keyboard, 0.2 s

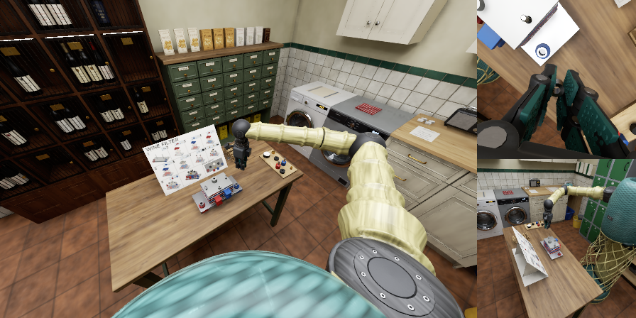R 13 626 590, 0 100 1, 43 -1 90, 13. Base. Camera 813, 0 70 71, 100 0 0

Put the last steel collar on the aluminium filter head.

> a40 f10 s16 x13
